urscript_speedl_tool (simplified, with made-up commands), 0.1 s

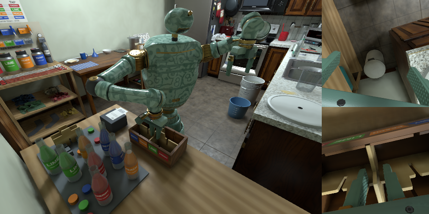R -28 523 542, 0 100 0, -79 -1 62, 26. L 386 266 723, 0 100 0, 94 0 34, 110. Base. Camera 615, 0 55 83, 100 0 0

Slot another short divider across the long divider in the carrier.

right: speedl(in_tool([0.030, 0.038, -0.160, 0.00, 0.00, 0.00]), a=5)
right: rq_move(194)
left: speedl(in_tool([0.000, 0.000, 0.000, 0.00, 0.00, 0.00]), a=5)
left: rq_move(0)
set_base([0.000, 0.000, 0.00])
